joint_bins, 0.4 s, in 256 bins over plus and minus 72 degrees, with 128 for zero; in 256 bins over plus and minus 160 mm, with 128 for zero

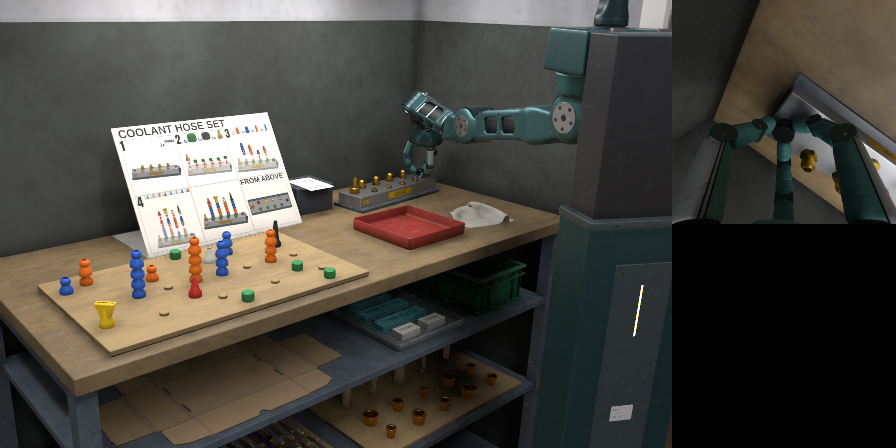R joints -15 72 28 -45 -73 -102, 764 97 63, 28 -2 -96, -55 81 -18, 24, tips 0 -20 153, 18 10 152, -17 10 152. Torso joints 558. Base. Camera -1182 781 548, 93 -20 -31, -21 -98 2

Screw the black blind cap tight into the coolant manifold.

131 118 150 139 131 105 54 128 124 128 131 131 128 125 131 128 128 128 128 128
